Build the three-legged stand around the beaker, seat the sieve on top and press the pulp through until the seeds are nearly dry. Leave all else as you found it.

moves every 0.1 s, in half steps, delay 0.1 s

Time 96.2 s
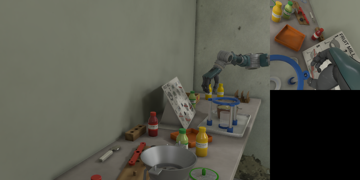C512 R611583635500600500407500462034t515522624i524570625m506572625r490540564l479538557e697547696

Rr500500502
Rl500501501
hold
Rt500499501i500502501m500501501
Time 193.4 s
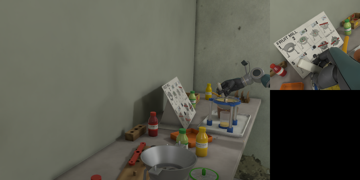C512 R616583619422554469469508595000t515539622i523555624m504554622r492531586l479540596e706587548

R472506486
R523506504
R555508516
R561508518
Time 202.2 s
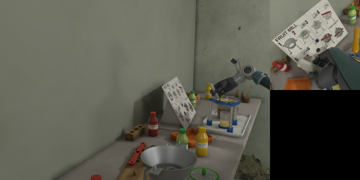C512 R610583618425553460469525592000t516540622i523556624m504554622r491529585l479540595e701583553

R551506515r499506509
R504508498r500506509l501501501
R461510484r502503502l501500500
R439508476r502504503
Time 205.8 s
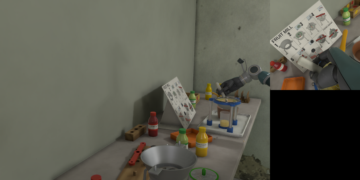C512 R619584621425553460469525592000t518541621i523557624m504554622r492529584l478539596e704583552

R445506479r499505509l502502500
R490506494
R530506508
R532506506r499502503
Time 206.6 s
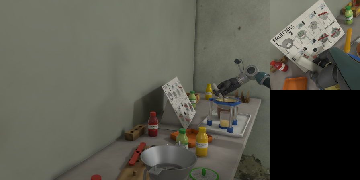C512 R615584620425553460469526592000t518541621i523557624m504554622r491529584l478539595e702584552

Rl502502503
hold
R501506498
R523508507
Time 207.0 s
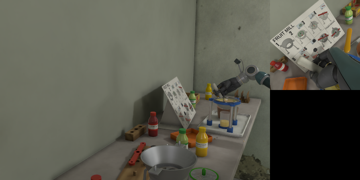C512 R615584620425553460469526592000t518541621i523557624m504554622r490528585l479539596e702583552

R541508511
R510508501
R466510487r502503502l501501499
R440508477497502503500r502504503
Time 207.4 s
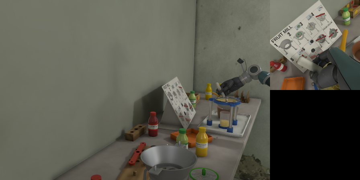C512 R618584621425553460469525592000t518541621i523557624m504554622r490528585l479539596e703583552

R440506477r501506505l500503499
R484504491r500505507l499504500
R533506507r499505509l499505502
R559508517r498505509l500505504
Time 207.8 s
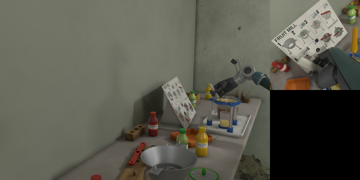C512 R611584619425553461470526592000t518541621i523557624m504554622r492530584l478540594e701584552

R555510516
R510510501
R464512487
R439510479r500501502l502498500
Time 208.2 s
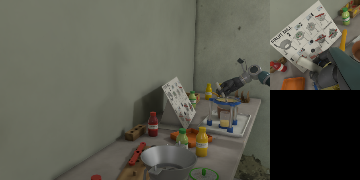C512 R619584621425553461470526592000t518541621i524557624m504554623r491530585l478542596e704583552

R440506477r500502504l503496500
R485506490r500504506l503496499
R534504506r499505508l503497500
R559506514l502500500
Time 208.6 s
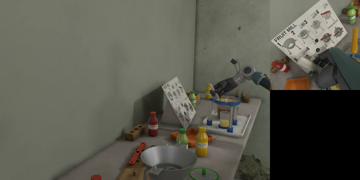C512 R611584619425553460470526592000t518541621i523557624m504553622r492529584l479537595e701584552

R555508516r499505509l501502500
R509508502
R465512486
R442508479
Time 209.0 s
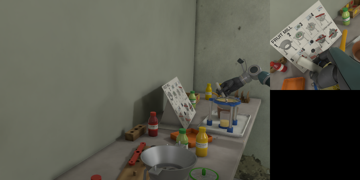C512 R618584621425553461470526592000t518541621i523557624m504554622r491528585l479538595e703584552

R443506477r499504503l500503501
R485506493r499506504l499504501
R533506507l499505501
R558508516r499505506l499506502
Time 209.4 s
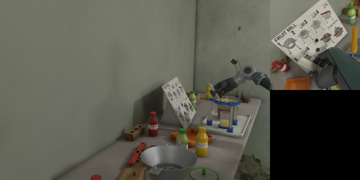C512 R612584619425553461470526592000t518541621i523557624m504554622r491530584l479539595e701584552

R555510516r499505509l499505503
R510510501l500503504
R464512487
R440508477r501501503l503497500
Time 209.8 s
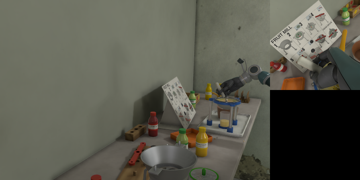C512 R618584621425553461470526592000t518541621i524557624m504554623r491530585l478541596e703584552

R443506477r501502505l503496499
R485506493r501504507l503496499
R532504506r499506509
R559506514r498505509l501501500
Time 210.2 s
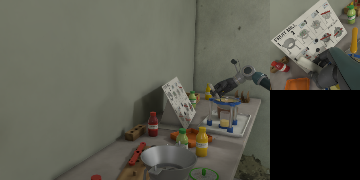C512 R610584619425553460470526592000t518541621i523557624m504553622r492529585l480537595e699584552

R555508516l500503500
R509508502
R465512486
R440508477r500503501
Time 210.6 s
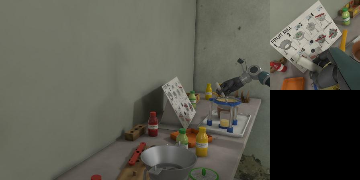C512 R619584621425552461470526592000t518541621i524557624m504554622r491528586l479539595e704584552

R443506477r500505503
R485504493r500506504l502502501
R533504507r499505506l502503502
R558508516r499505509l502504502
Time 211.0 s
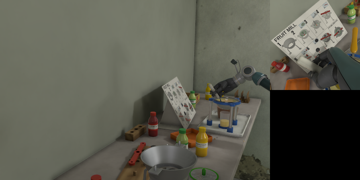C512 R610584619425553460470526592000t518541621i523557624m504553622r492529583l478539595e699584552

R555508516l502504503
R511510502
R465512486r500501503l502500500
R440510477r499503504l502499499
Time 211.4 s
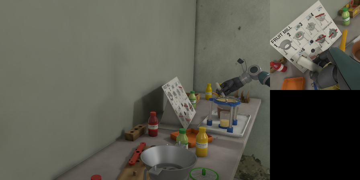C512 R619584621425553461470525592000t518541621i524557624m504554622r491529585l478540596e704584552

R440506477r499504507l502500499
R485504493r499505509l502502500
R533504507l501503501
R559508514l500504502
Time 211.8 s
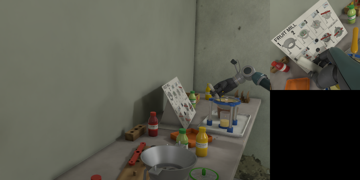C512 R611584619425553460470526592000t518541621i523558624m504553622r491529585l479539595e701584552

R555510516
R511510502r500503503l502500501
R465512486r500504503
R440510477r499506504l502498500
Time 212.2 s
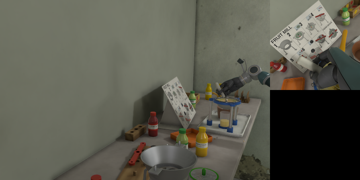C512 R618584621425553461470526592000t518541621i524557624m504554622r491529585l479540595e702584552

R443506477r499505506l502500501
R485504490r499505507l501501502
R527506505r499505509l499503503
R533508507
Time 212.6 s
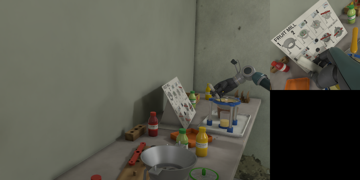C512 R611584619425553461470526592000t518541621i523558624m504553622r491530584l480538595e700584552

hold
hold
hold
hold
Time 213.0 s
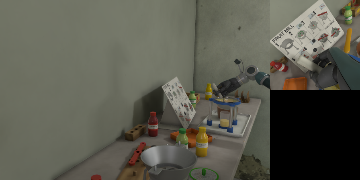C512 R615584620425553461470526592000t518541621i523558624m504554622r491529585l479538596e701584552

hold
hold
hold
R497500497
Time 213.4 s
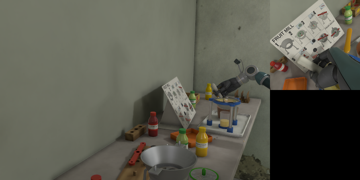C512 R615584620425553461470526592000t518541621i523558624m504554622r491529585l479538596e701584552

R498492496
R498492496
Rr500501502l501501498
Rr500501502l501501498
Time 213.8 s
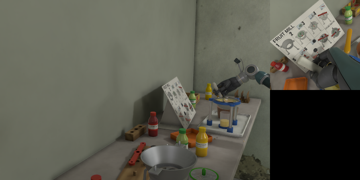C512 R615583620425552460470526592000t518541621i523557624m504554622r491530586l479540597e701584552

Rr500502503l501500498
Rr500503505
Rr500504506
R511502502502500501500r499504507
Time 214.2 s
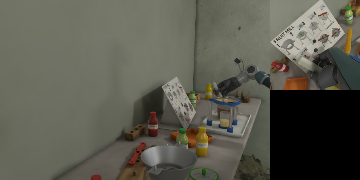C512 R615583620424552460470526592000t518541621i523557624m504554622r491530586l479540595e701584552

R536504510503500503500
R528506508507500504500
R485506493507500504500
R448506481507500504500
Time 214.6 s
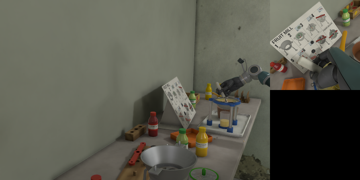C512 R619583621424552462470523592000t518541621i523557624m504554622r491530586l479540595e704584551

R435506478507500504500r500501501
R462506486507500504500r500502502
R513506500506500505500r500503503
R549506513r500505506l501500500
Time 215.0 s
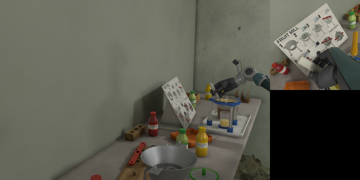C512 R610583619424554465469516594000t518541621i523557624m504553622r491529584l479540595e701587550

R561508518502502504500r500505508
R532508509r499505509
R484508491499500502500
R449508482
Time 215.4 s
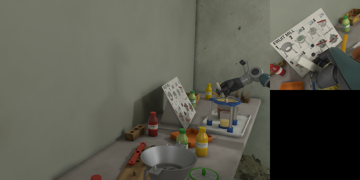C512 R619583622422554467470514594000t518541621i523557624m504553622r492530585l479540595e705587549

R436506476r500502502
R462506483r499502503
R511506499r499503505
R549506513r499505508
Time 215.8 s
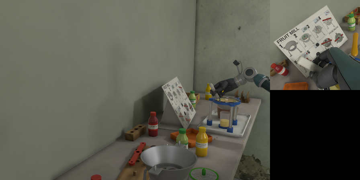C512 R610584618423555467470514594000t518541621i523557624m504553622r491530584l479540595e700587549

R561508518r499505509
Rr499506509
R484510494
R449510482
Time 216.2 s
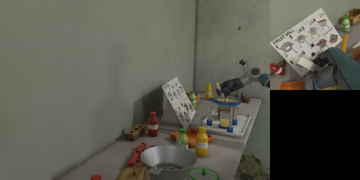C512 R619584621423554467470514594000t518541621i523557624m504554622r491529586l478540595e704587549

R436506476r500502502
R462506483r501503503
R511508499r501504505
R548508512r500505508l502500501
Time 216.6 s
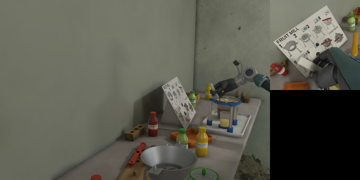C512 R610584619423555467470514594000t518541621i523557624m504554622r491530584l479540595e700587549

R561508518r499505509
R533510510r498505509l502500501
R485510493
R450510481r499502502l502500499
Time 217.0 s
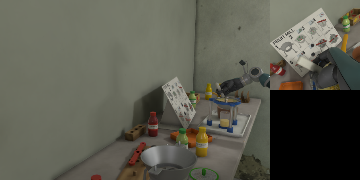C512 R619584621423554467470514594000t518541621i524557624m504554622r492529585l478539596e704587549

R436506476r499503503l502501499
R461506484r499504505
R511506499r499505508l502502500
R549506513r499505509l502503501
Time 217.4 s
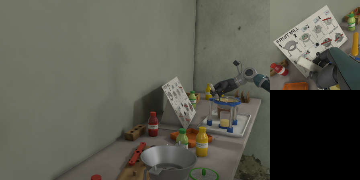C512 R610584619423555467470514594000t518541621i524557624m504554622r491529584l478539595e701587549

R561508518l502502501
hold
R485510493r500502502l502500500
R452510482r501503503
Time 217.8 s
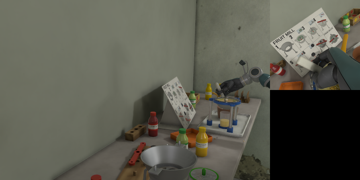C512 R619584621423554467470514594000t518541621i524557624m504554622r491529585l478540595e705587549

R436506476r501505506l502500501
R462506483r500505508
R511506499r499505509l502501502
R548508512r498505509l502503502
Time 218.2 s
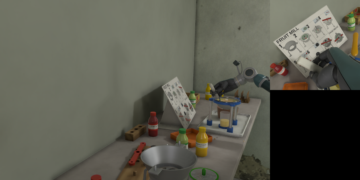C512 R610584619423555467470514594000t518541621i523557624m504554622r492529584l478539595e700587549

R559508517
Rr499502502l502501499
R485510493r499504503l501500498
R452510482r499505504
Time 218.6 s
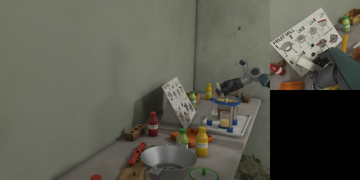C512 R619584621423554467470514594000t518541621i524557624m504554622r491529586l479540596e705587549

R437506478r499505507
Rr499505509l502502501
R511506499l502502503
R548506512
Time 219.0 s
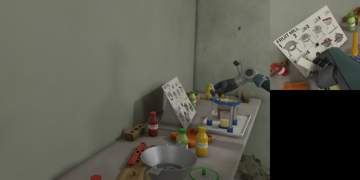C512 R610584619423555467470514594000t518541621i524557624m504554623r491529585l478539595e701587549

R559508517
hold
R485510493
R452512482r501502502l501500498
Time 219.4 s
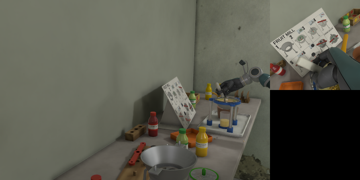C512 R618584621423554467470514594000t517541621i524557624m504554623r490530586l479540597e704587549

R437508478r502503504
Rr501504505l501501498
R511506499r500506508l501502500
R536506507r499505509l500503502
